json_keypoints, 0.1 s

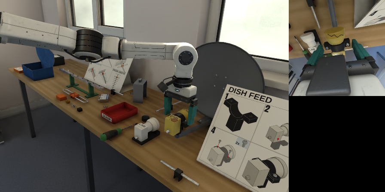R 800 -461 152, -1 0 -100, -13 -99 0, 94. Base. Camera 169 -772 526, 74 55 -39, 61 -79 2
{"arm": {"points": [800.9, -460.6, 272.1, 807.5, -404.1, 152.0, 793.1, -517.2, 152.1]}, "base": [0.0, 0.0, 0.000]}

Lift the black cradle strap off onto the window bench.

{"arm": {"points": [800.7, -460.5, 269.1, 807.0, -407.6, 149.0, 793.6, -513.8, 149.2]}, "base": [-0.1, 0.0, 0.000]}
